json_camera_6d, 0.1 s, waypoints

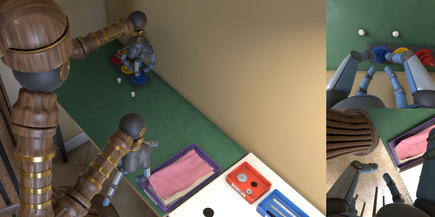R -110 231 1552, -6 63 78, 83 46 -31, 28, tips 0 -24 179, 146 0 157, 0 24 179, -146 0 158. L -116 -188 2075, -3 66 75, -100 -7 3, 44, tips 0 32 179, 31 0 179, 0 -32 179, -32 0 179. Base. Camera 2297, 3 -66 -75
{"right": {"position": [-0.110, 0.231, 1.552], "rotation": [0.550, -0.628, 0.550, 0.833, 0.459, -0.308], "gripper": 0.028, "thumb": [0.000, -0.024, 0.179], "index": [0.146, 0.000, 0.157], "middle": [0.000, 0.024, 0.179], "ring": [-0.146, 0.000, 0.158]}, "left": {"position": [-0.116, -0.188, 2.075], "rotation": [-0.069, 0.750, -0.658, -0.997, -0.070, 0.026], "gripper": 0.044, "thumb": [0.000, 0.032, 0.179], "index": [0.031, 0.000, 0.179], "middle": [0.000, -0.032, 0.179], "ring": [-0.032, 0.000, 0.179]}, "base": [0.000, 0.000, 0.000]}

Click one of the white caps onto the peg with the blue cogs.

{"right": {"position": [-0.110, 0.230, 1.552], "rotation": [0.557, -0.628, 0.543, 0.828, 0.469, -0.307], "gripper": 0.028, "thumb": [0.000, -0.023, 0.179], "index": [0.146, 0.000, 0.158], "middle": [0.000, 0.023, 0.179], "ring": [-0.146, 0.000, 0.157]}, "left": {"position": [-0.119, -0.189, 2.047], "rotation": [-0.077, 0.752, -0.654, -0.997, -0.074, 0.032], "gripper": 0.038, "thumb": [0.000, 0.028, 0.178], "index": [0.027, 0.000, 0.177], "middle": [0.000, -0.027, 0.177], "ring": [-0.026, 0.000, 0.177]}, "base": [0.000, 0.000, 0.000]}
